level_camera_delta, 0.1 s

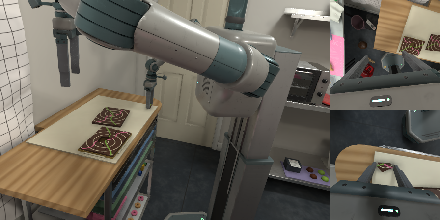R -44 606 1462, 0 100 0, -22 0 -98, 67. L -265 222 708, 0 100 0, -14 0 99, 128. Base. Camera 634, 4 40 92, 100 -10 0

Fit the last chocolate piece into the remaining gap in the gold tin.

R500500500500500500488 L500500500500500500500 B500500500
